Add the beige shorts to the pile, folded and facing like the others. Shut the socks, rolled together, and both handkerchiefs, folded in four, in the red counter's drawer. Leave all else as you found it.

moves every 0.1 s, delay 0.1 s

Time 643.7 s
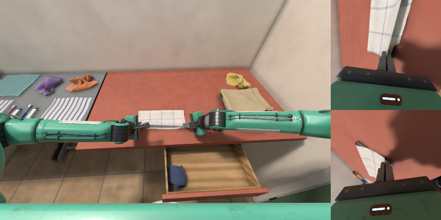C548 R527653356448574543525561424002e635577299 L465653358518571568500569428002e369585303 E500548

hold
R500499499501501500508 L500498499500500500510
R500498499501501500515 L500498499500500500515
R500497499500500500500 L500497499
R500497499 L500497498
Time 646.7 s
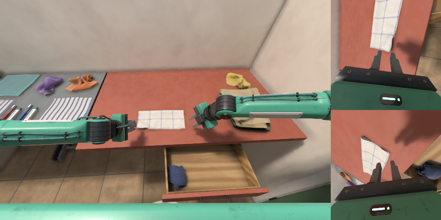C548 R534636349462587531545547424025e637557299 L461636344532574560501563422025e356574291 E500548

R498497499500490493500 L491489498495499492500
R496496499501490494500 L491488498494499492504
R493496500500490494500 L490488498494499492500
R492497501500490494504 L489489498495498492500
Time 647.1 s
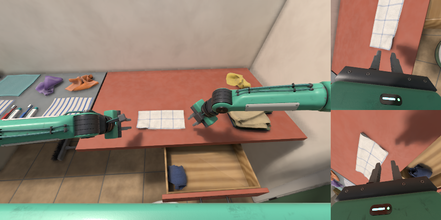C548 R533634348467591525559541431028e633553303 L457631343540574553507556417029e350569283 E500548

R489497502501489494500 L488490498495498492500
R487497502501489493500 L488490498494498492500
R485497502500490493500e477490517 L487490498494498493500e493488483
R484497503500490494504e476490517 L487491498494499493504
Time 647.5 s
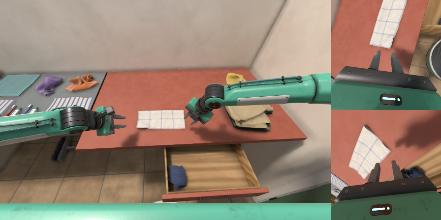C548 R529633349473594521573535441032e627550309 L453627343548573549516547413029e346565275 E500548

R482497504501490494500 L486491499494499492500
R480498504501489494500 L486491499494498492505
R478498506501489494500 L485491499494498492500
R477498506500490494503 L485491500495499492500
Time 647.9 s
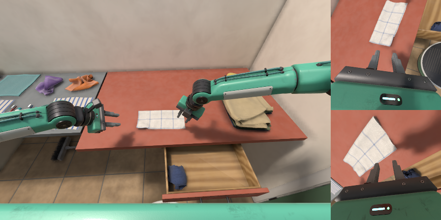C548 R521632351479596518585527454036e616546316 L446623343555572543523536410034e343561267 E500548

R474498507500490494500 L484491500495499492500
R473498508501490494500e464496516 L483492500494498492500
R471499509501490494500e460497516 L483493501494498492500
R469498510501490494504e460497514 L482494502494498492504
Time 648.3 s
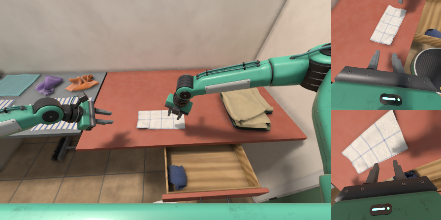C548 R510632355485598515593519468039e602545324 L439619343562568539529526408034e340560259 E500548

R467498511501489494500 L482494502494498492500
R466499512501489494500 L481494502494499492500
R464498512500490494500 L480494503495499492500
R464499513500490494503 L481496503495498493500
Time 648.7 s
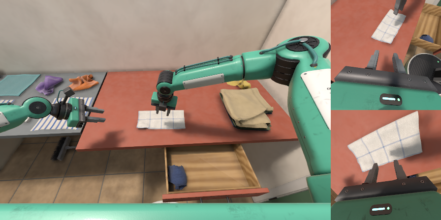C548 R495632360492599514598510483043e584544330 L431617345569564534534513407038e339560253 E500548

R467499512501491495500e456504505 L483496503495498494500
R472499511501492496500e460503503 L485497503496499494503
R479498508501494497500 L489497502497499495500
R485499505501496498500 L493498502498499497500
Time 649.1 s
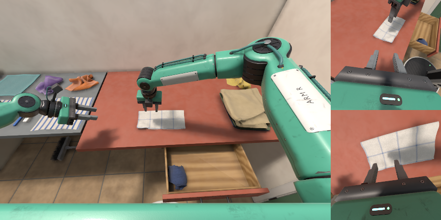C548 R481632366499599513600502497046e566546332 L423616347575559532537503407041e339561250 E500548

R493499502 L497498500499500499500
hold
hold
hold
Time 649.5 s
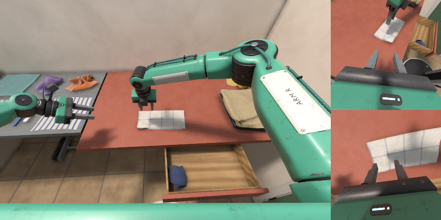C548 R477632368500599514600500500046e561547332 L421616347576557531537500407041e339561249 E500548

hold
hold
R501499500
R502499500
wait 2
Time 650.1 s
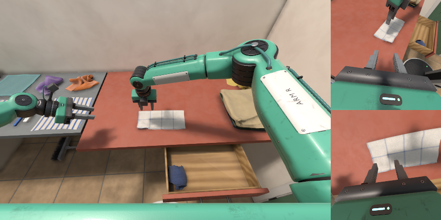C548 R477632368500599514600500500046e561547332 L421616347576557531538500407041e339561249 E500548

hold
R497502499499500500500
R493505499498500499500
R488510500497500499500
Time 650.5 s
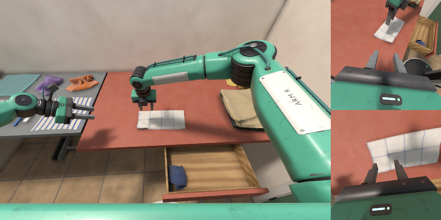C548 R476633368500599513600500500046e561548332 L421616347576557531537500407041e339561250 E500548

R485513500497500499500
R483519500496500498500
R483522500495500498500
R485525498495500498500
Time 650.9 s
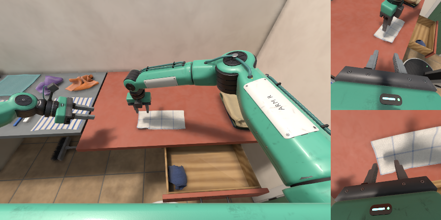C548 R469640369503600507600497500046e552554332 L421616347576557531538500407041e339561249 E500548

R488525498495500498500e474523494
R492523498e479519495 L502499499
R495519499498500500500e486515495
R498515499e491512496
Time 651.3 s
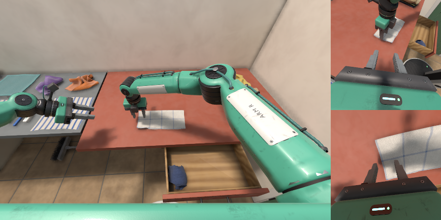C548 R464650368505600500600495501046e542563330 L421616347576557531538500407041e339561249 E500548

R499511499500500500500e492511497
R500508499
R501505499
R501503499
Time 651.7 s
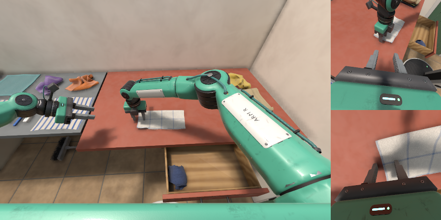C548 R463655368505600499600495501046e539568329 L421616347576557531538500407041e339561250 E500548

R502502499
R502501499
hold
hold
R501502499
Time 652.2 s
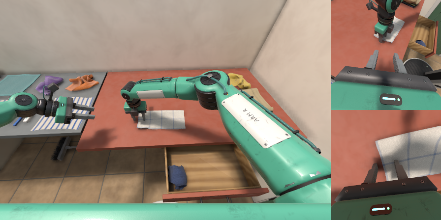C548 R463656369505600500600495501046e539568330 L421616347576557531537500407041e339561250 E500548

R502502499500500499489
R504502499
R507502499500500499479
R510502499
R512502499500500499490
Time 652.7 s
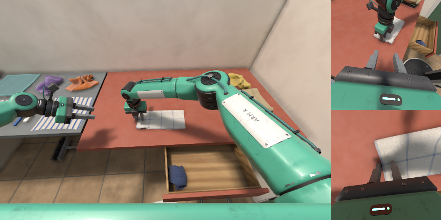C548 R464656368505600500600495501023e540568330 L421616347576557531538500407041e339561250 E500548

R511502499
R509502499500500500493
R508502499500500500493
R507502499
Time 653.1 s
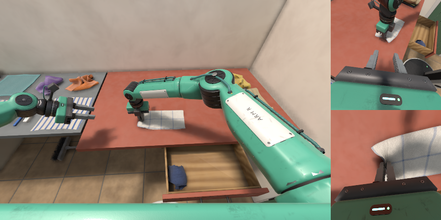C548 R467656369505600500600495501005e543568331 L421616347576557531537500407041e339561250 E500548

R505502499
hold
hold
hold
R503499499
